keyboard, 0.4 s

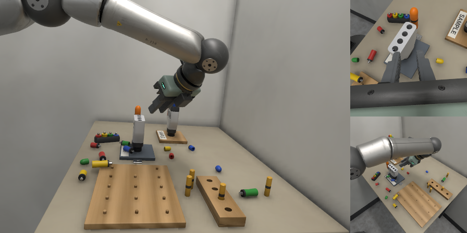R -36 130 717, -51 67 53, 73 1 69, 25. Base. Camera 281, 2 20 98, 100 -10 0

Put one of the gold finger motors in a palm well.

> d52 f16 s84 k19 e2 l17
